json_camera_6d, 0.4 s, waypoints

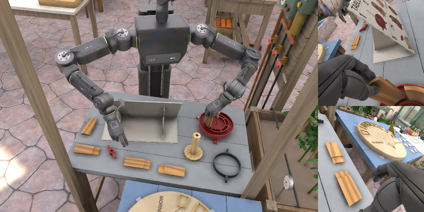R -172 152 1166, 15 66 74, 39 65 -65, 70, tips 12 -2 105, 20 81 106, 6 81 106, -8 34 55, -18 33 50. L 268 39 1283, 0 54 84, 90 -36 24, 3, tips 13 -33 105, 20 -49 105, 5 -48 105, -9 -36 47, -18 -35 43. Base. Camera 1837, 3 -72 -69
{"right": {"position": [-0.172, 0.152, 1.166], "rotation": [0.908, -0.387, 0.159, 0.391, 0.648, -0.654], "gripper": 0.070, "thumb": [0.012, -0.002, 0.105], "index": [0.020, 0.081, 0.106], "middle": [0.006, 0.081, 0.106], "ring": [-0.008, 0.034, 0.055], "little": [-0.018, 0.033, 0.050]}, "left": {"position": [0.268, 0.039, 1.283], "rotation": [-0.432, -0.758, 0.489, 0.902, -0.362, 0.235], "gripper": 0.003, "thumb": [0.013, -0.033, 0.105], "index": [0.020, -0.049, 0.105], "middle": [0.005, -0.048, 0.105], "ring": [-0.009, -0.036, 0.047], "little": [-0.018, -0.035, 0.043]}, "base": [0.000, 0.000, 0.000]}

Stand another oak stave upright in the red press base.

{"right": {"position": [-0.172, 0.152, 1.166], "rotation": [0.908, -0.386, 0.160, 0.391, 0.649, -0.653], "gripper": 0.071, "thumb": [0.012, -0.002, 0.105], "index": [0.020, 0.081, 0.106], "middle": [0.006, 0.081, 0.106], "ring": [-0.008, 0.034, 0.055], "little": [-0.017, 0.033, 0.049]}, "left": {"position": [0.272, 0.043, 1.289], "rotation": [-0.433, -0.758, 0.488, 0.902, -0.364, 0.234], "gripper": 0.000, "thumb": [0.015, -0.052, 0.097], "index": [0.018, -0.039, 0.102], "middle": [0.004, -0.039, 0.101], "ring": [-0.009, -0.035, 0.047], "little": [-0.018, -0.034, 0.044]}, "base": [0.000, 0.000, 0.000]}
